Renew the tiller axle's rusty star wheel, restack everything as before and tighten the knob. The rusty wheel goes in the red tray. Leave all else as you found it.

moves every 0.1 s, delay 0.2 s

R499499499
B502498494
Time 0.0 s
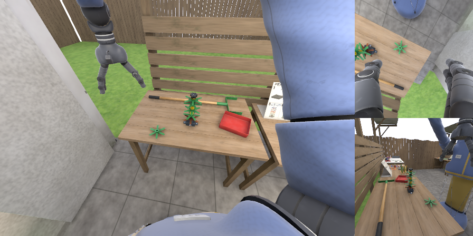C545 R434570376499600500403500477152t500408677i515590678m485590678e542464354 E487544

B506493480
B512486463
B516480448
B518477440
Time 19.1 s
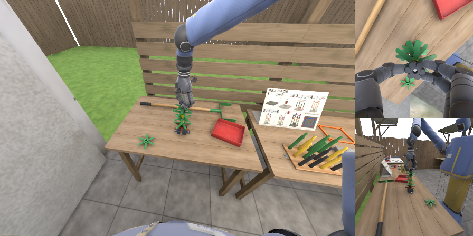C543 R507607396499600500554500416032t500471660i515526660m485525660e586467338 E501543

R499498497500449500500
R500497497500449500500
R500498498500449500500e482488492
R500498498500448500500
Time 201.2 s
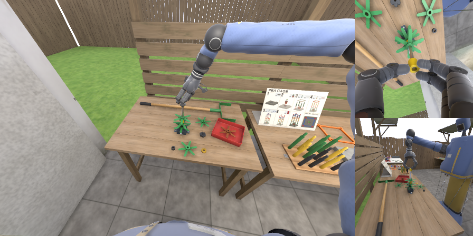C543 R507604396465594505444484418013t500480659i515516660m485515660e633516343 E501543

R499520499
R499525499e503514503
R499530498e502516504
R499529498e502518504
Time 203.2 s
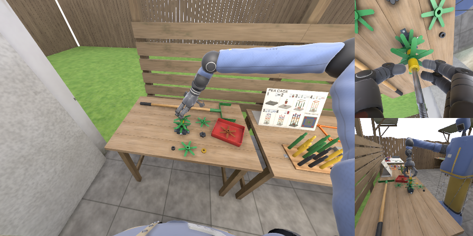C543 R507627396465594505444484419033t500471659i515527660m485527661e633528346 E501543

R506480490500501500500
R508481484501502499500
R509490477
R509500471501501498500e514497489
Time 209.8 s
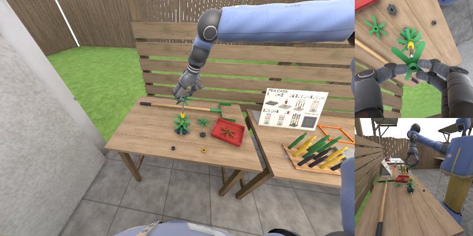C543 R506595395476596517421491439018t500475659i515517661m485515661e628505343 E501543

R499501498
hold
hold
hold
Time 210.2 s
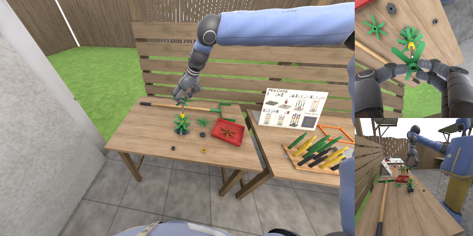C543 R506599396476595519420492440018t500475659i515517661m485515661e628507344 E501543

R499500499500502501500
R499502499
R499503499500502501500
R499504499
R499504499
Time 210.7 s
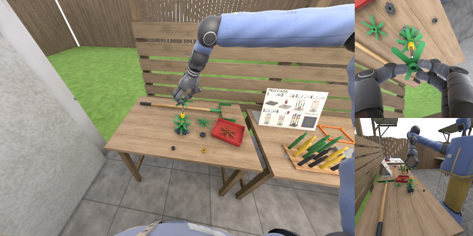C543 R506599396476595519419491442018t500475659i515517661m485515661e628508344 E501543

R499504498
R499504498
R499504499
R499504499e501502500
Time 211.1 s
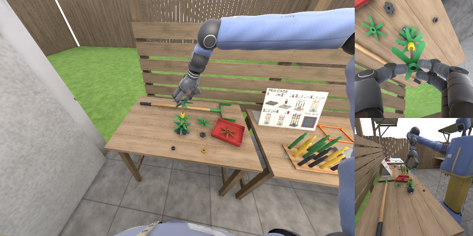C543 R506601396475595519419490443018t500475659i515517661m485515661e628510344 E501543

R499504499
R499503499
R499503499
hold
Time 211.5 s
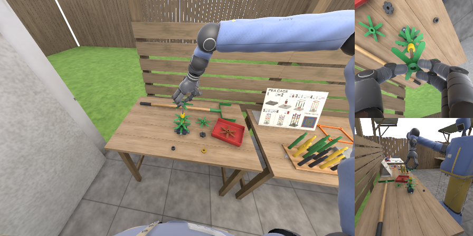C543 R506604396475595519419490443018t500475659i515517661m485515661e628511344 E501543

hold
hold
R499504499
R499511499
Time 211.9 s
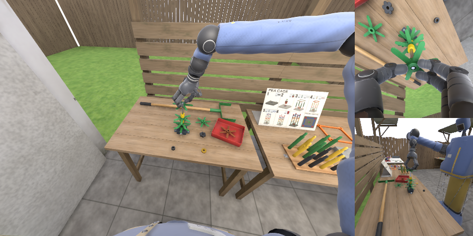C543 R506605396475595519419490443018t500475659i515517661m485515661e628511345 E501543

R499520499
R499524499
R499525498
R499521498e502513503
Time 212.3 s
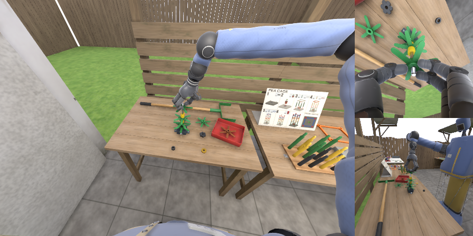C543 R506612396475595519419490443018t500475659i515517661m485515661e628514346 E501543

R499515498e501509502
R499508499t500511495i500490495m500491495e501506501
R499503499t500504498i500496498m500497498
R499500499t500499500i500501500m500501500
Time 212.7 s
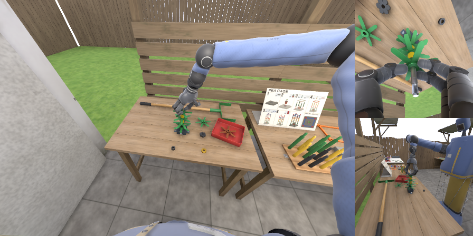C543 R506620396475595519419490443018t500475659i515517661m485514661e628520347 E501543

Rt500498500i500502500m500503500
Rt500496500i500504500m500504500
Rt500495500i500505500m500505500
Rt500489501i500514500m500514499
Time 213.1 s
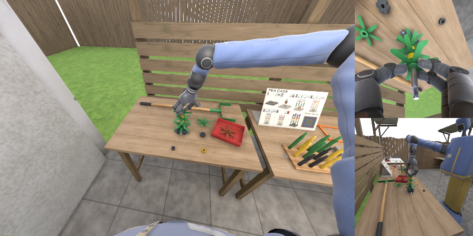C543 R506621396475595519419490443020t500474658i515518660m485516661e628520348 E501543

Rt500489502i500515500
Rt500491502i500514500m500509499
Rt500494502i500509500
R499499499t500502500i500499500
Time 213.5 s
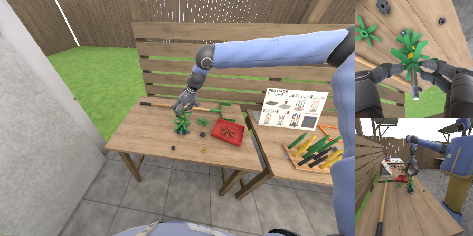C543 R506621396475595519419490443042t500465659i515530660m485528660e628520348 E501543

R500494498t500505499i500496500
R501487495
R501480489500503500500i500497500
R501478483500506500500t500502500i500499500m500499500
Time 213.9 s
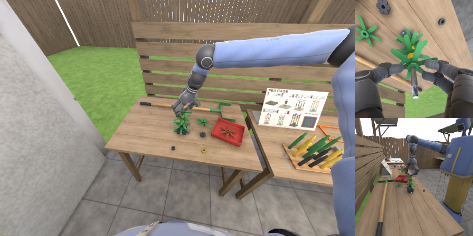C543 R506620395475595519419490443042t500466659i515532660m485529660e628520347 E501543

R499484475500507500500m500501500
R497493469500508501500e502495496
R495504464500509501500m500501500e500498499
R493512461499511500500t500503500i500497500m500498500e496501504
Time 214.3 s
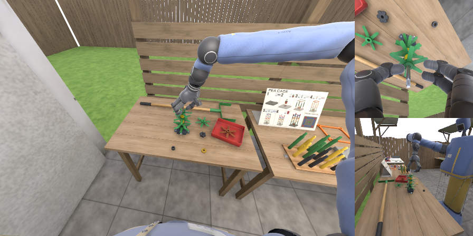C543 R507613388476595522414490450039t500468658i515530660m485529660e630516345 E501543

R489524461499512500500t500503499i500498499m500497499e487511512
R485535464500513501500t500502500i500497500m500497500e479516517
R481543470500512501500t500503499m500497499
R479546476500510501500t500500501i500499501m500500501
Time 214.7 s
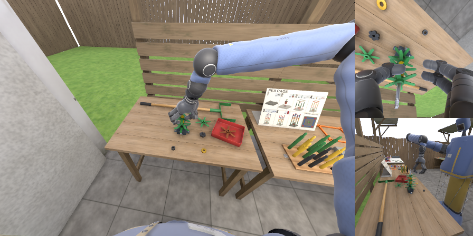C543 R504619374479595524408489463036t500470658i515529660m485529660e627516347 E501543

R479548480500509500500t500502499i500498499m500498499
R481549483500509500500t500499501i500500501m500501501e465533523
R484547486500508501500e470534518
R487542489500506501500i500501501e479533513
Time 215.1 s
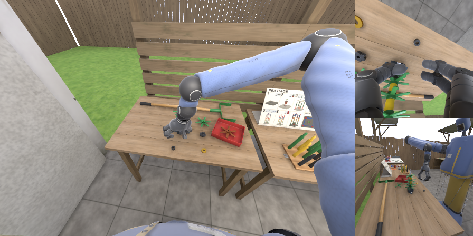C543 R496641362482594528403488480032t500472658i515527659m485527660e613526358 E501543

R492532492500505501500e487527508
R496520495500503500500
R498508498
hold
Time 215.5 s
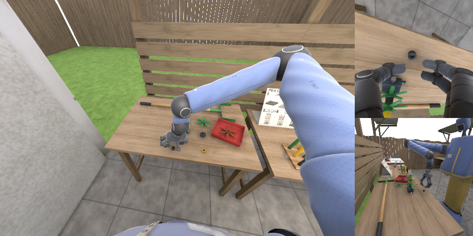C543 R492656359484594529402487488034t500471659i515527660m485527660e601538364 E501543

hold
hold
R500506499500501500500
R500513499
R500519499
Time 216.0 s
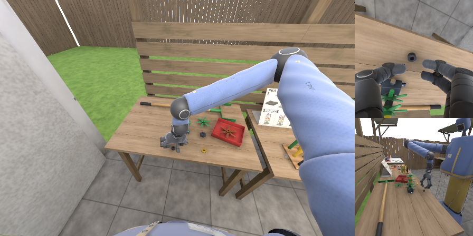C543 R491659359484594529401487489034t500471659i515527660m485527660e600540365 E501543

R500519500t500505500i500495500m500495500
R500515499t500506500
R499509499i500495500m500495500
Rt500503500i500495500m500495500
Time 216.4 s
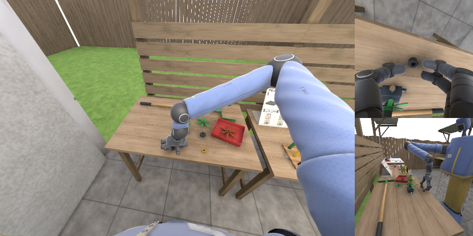C543 R492666359484594529401487490032t500472659i515527660m485527660e600547365 E501543

Rt500502500i500495500m500495500
Rt500502500i500495500m500495500
Rt500503500i500495500m500495500
Rt500504500i500495500m500495500
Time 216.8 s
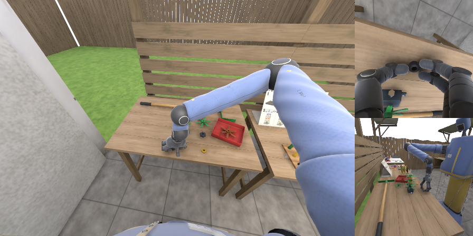C543 R492669359484594529401487490021t500477659i515520660m485520660e600549365 E501543

Rt500501500i500495500m500495500
Rt500501499i500498499m500498499
Rt500504497i500497497m500497497
Rt500507495i500495496m500495496
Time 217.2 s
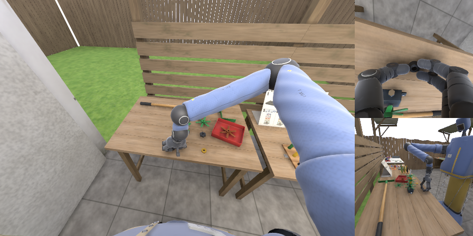C543 R492669359484594529401487490015t500479660i515517661m485517661e600549365 E501543

Rt500507496
Rt500508497i500493497m500493497
hold
hold
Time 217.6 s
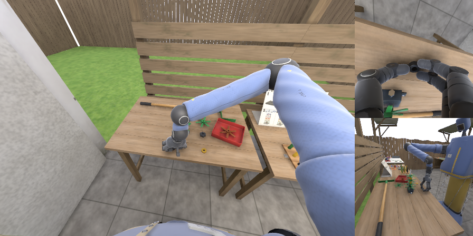C543 R492669359484594529401487490015t500479658i515517660m485517661e600549365 E501543

R499496499
R499491499
R500482499500499500500e507486497
R500473500500498500500e508480496
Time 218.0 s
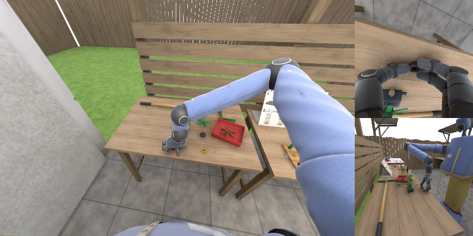C543 R492669359484594529401487490015t500479659i515517661m485517661e600549365 E501543

R502461502500495500500e516471492
R504453505500493500500e524468488
R507447509500491501500e533465482
R509447511499491500500
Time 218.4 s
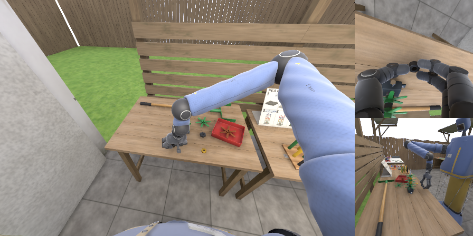C543 R492660359483594529402487488015t500479659i515517661m485517661e603540364 E501543

R510446514499491500500
R509447517499492500500
R509449519500492500500e530474478
R509449520500492500500e527474478
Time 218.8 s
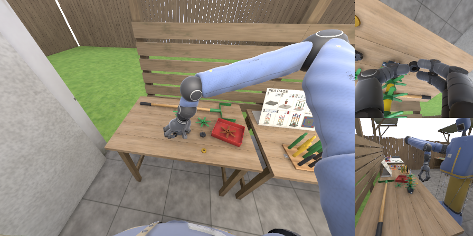C543 R496636364479594526405486474015t500479659i515517661m485517661e615525356 E501543

R509449523499491500500e524478479
R508451526499491500500e521481481
R508454530500491500500e517485484
R509459534500490500500e514487486
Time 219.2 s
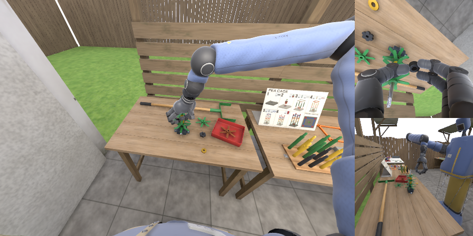C543 R500614373476594523409486462015t500479659i515517661m485517661e626514347 E501543

R510470537499488501500t500507496i500492496m500492495
R509482537499487501500
R507497530500488500500
R504508519501490500500
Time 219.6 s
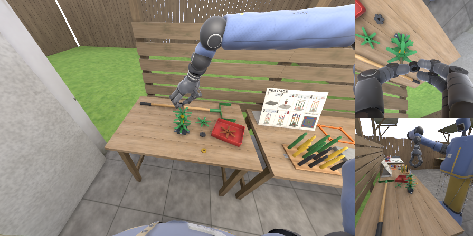C543 R504597387472594517416484448015t500479659i515517661m485517661e631508342 E501543

R501511508501494500500
R500509501
R499505498
hold
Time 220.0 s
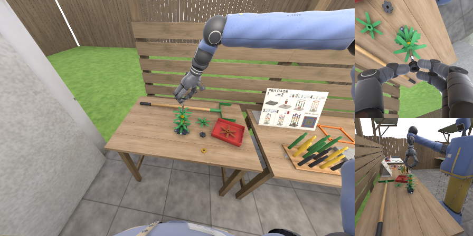C543 R507598396469594513424484437015t500479659i515517661m485517661e632511342 E501543

hold
hold
R499501499501500500500
R499503499502500500500
R499504498502500500500
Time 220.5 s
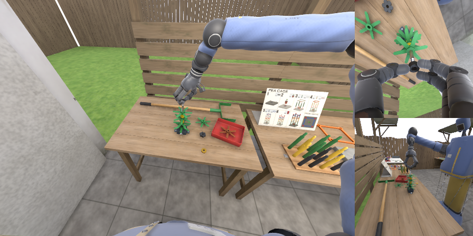C543 R507601396469594513424484437015t500479659i515517661m485517661e632512342 E501543

R499504499
R499505499e502503500
R498505499e501502500
R498504499
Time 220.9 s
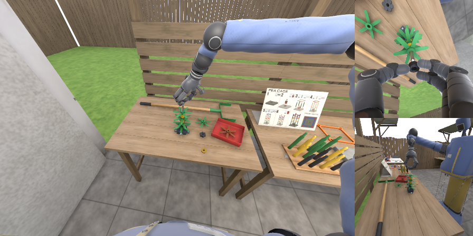C543 R507603396469594515424485436015t500479659i515517661m485517661e633513342 E501543

R499504499
R499504499
R499505498
R499505498
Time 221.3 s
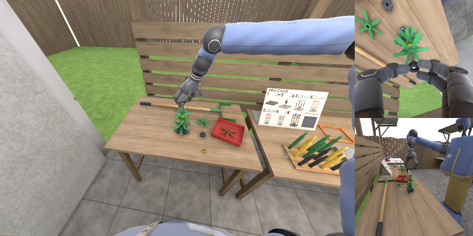C543 R507605396469594515424485436015t500479659i515517661m485517661e633514343 E501543

R499503499
R499501499
hold
hold
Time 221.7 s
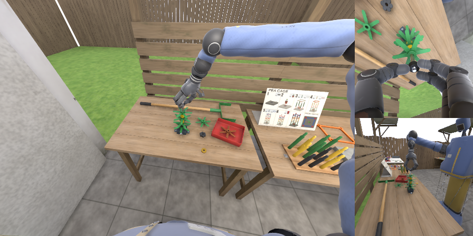C543 R507607396469594515424485436015t500479659i515516661m485517661e633515343 E501543

hold
R499505499
R499512499
R499519499
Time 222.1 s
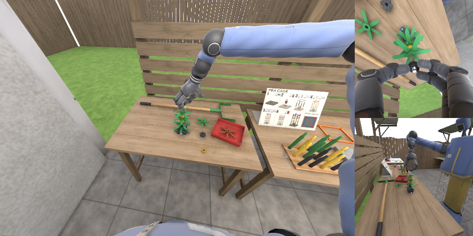C543 R507607396469594515424485436015t500479659i515516661m485517661e633515343 E501543

R499521499
R499517499
R499509498t500505498i500494497m500494497
R499503498t500502499i500498499m500498499
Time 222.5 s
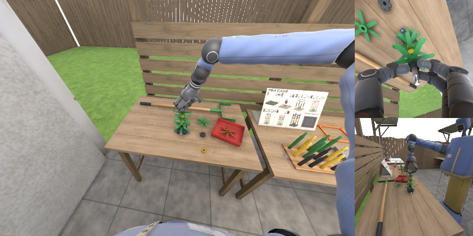C543 R507616396469594515424485436015t500479659i515516661m485517660e633520345 E501543

Rt500499500i500501500m500501500e502499499
Rt500498500i500502500m500502500
Rt500496500i500504500m500504500
Rt500495500i500505500m500505500
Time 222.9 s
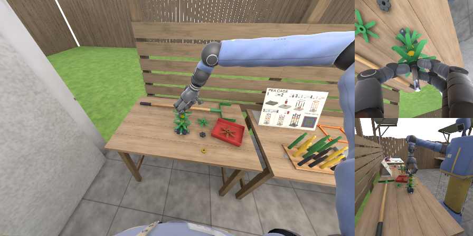C543 R507618396469594515424485436015t500479659i515517661m485517661e633521345 E501543

Rt500492500i500510500m500509500
Rt500495500
Ri500506500
hold
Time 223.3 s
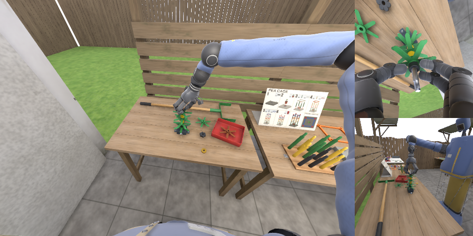C543 R507618396469594515424485436026t500473659i515522661m485522661e633521345 E501543

R499498499t500499500i500502500m500502500
R500493498t500498500i500502499m500503499
R502486496501499500500
R507481492501498500500t500499500
R512479488500497499500
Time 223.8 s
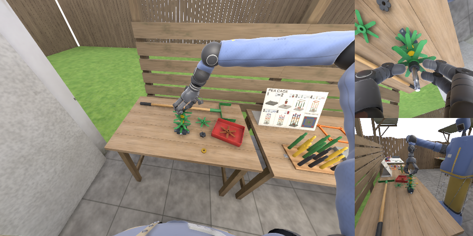C543 R507618396469594515424485436035t500470659i515528661m485528661e633521345 E501543

R520485489500497499500
R526493492500497498500
R533502499500497498500e524504482
R536508505500497499500e525507481
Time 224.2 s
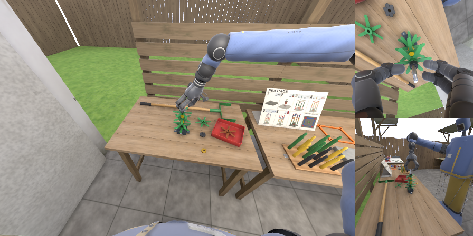C543 R513610392469594515427487433038t500469659i515529660m485530660e639517340 E501543

R539515513500497499500e524512483
R540522519500497499500e520517487
R536528524501497499500e516519491
R533533527501498498500
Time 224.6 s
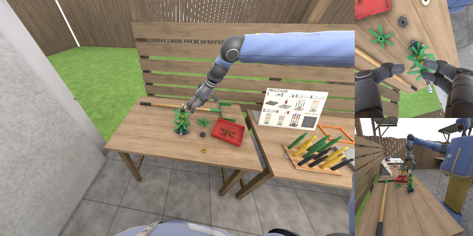C543 R528614394470594514430488430038t500469659i515530660m485530660e648520332 E501543

R527536528501498498500
R523540527501498499500
R518543526501498499500e497523508
R514545524501498499500e493523511
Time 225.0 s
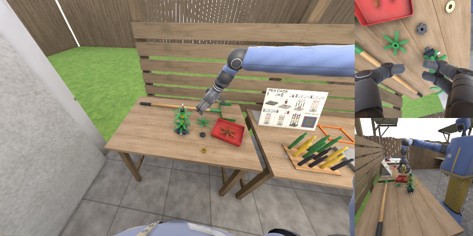C543 R541626404471595513432489428038t500469659i515530660m485530660e652528331 E501543

R508545520501498499500e493522511
R504542514502498499500e493522510
R500530508502498499500
R499518503
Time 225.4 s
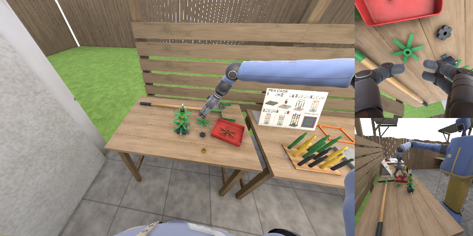C543 R549647416471595512435490425038t500469659i515530660m485530660e650537335 E501543

R499508499
hold
hold
hold
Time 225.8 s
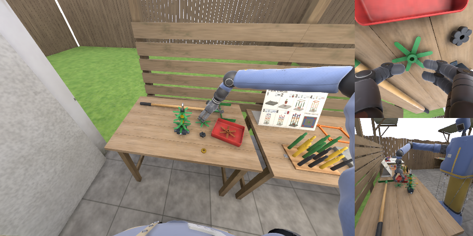C543 R550657419472595512436491423038t500469659i515530660m485530660e649542337 E501543

hold
R498505500500497499500
R498513501500496499500
R498519501500496500500
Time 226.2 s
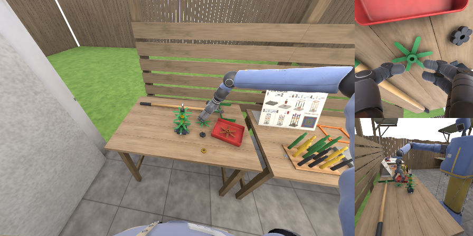C543 R550657419472595513436491423038t500469659i515530660m485530660e649542337 E501543

R499520499500497500500
R500515498
R499508499t500505500i500496500m500496500
R499503499t500506500i500495500m500495500
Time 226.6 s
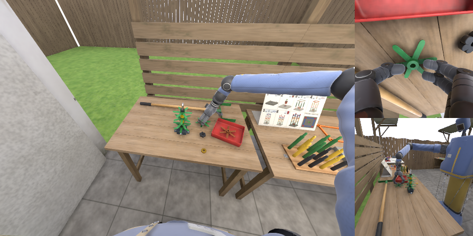C543 R549666419472595510441491420038t500469659i515530660m485530660e647546338 E501543

hold
Ri500495500m500495500
Rt500496500i500496500m500495500
Ri500496500
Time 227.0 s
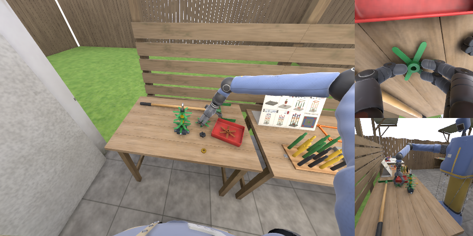C543 R549667419472595511441492420029t500474658i515525660m485526660e647547339 E501543

Ri500496501m500495501
Rt500498501i500496500m500495500
Ri500496500m500495500
Ri500495500m500495500
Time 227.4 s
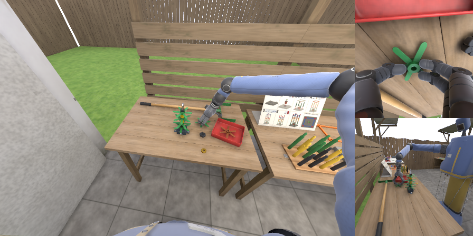C543 R549667419472595511441492420026t500471658i515520660m485520660e647547339 E501543

Ri500501500m500495500
Ri500501500m500495500
Rt500505500i500498500m500498499
Rt500510497i500493497m500494496
